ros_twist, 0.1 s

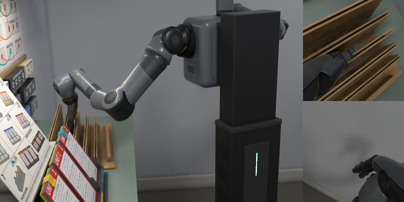R 723 -394 287, 0 0 -100, 91 -42 0, 96, tips 17 -13 122, 29 106 123, 6 107 125, -18 107 121. L 423 445 100, 4 -84 -54, -37 -52 77, 28, tips 59 -103 74, 33 -143 96, 6 -153 102, -22 -144 97. Base. Camera -1322 867 689, 89 -36 -28, -39 -92 -4

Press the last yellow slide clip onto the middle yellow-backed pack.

right_twist: {linear: {x: 0.000, y: 0.000, z: 0.000}, angular: {x: 0.00, y: 0.00, z: 0.00}}
right_gripper: {position: 0.096}
right_thumb: {thumb_x: 0.000, thumb_y: 0.000, thumb_z: 0.000}
right_index: {index_x: 0.000, index_y: 0.000, index_z: 0.000}
right_middle: {middle_x: 0.000, middle_y: 0.000, middle_z: 0.000}
right_ring: {ring_x: 0.000, ring_y: 0.000, ring_z: 0.000}
left_twist: {linear: {x: 0.135, y: -0.037, z: 0.001}, angular: {x: 0.00, y: 0.00, z: 0.00}}
left_gripper: {position: 0.028}
left_thumb: {thumb_x: 0.000, thumb_y: 0.000, thumb_z: 0.000}
left_index: {index_x: 0.000, index_y: 0.000, index_z: 0.000}
left_middle: {middle_x: 0.000, middle_y: 0.000, middle_z: 0.000}
left_ring: {ring_x: -0.001, ring_y: 0.006, ring_z: 0.015}
cmd_vel: {linear: {x: 0.000, y: 0.000}, angular: {z: 0.00}}
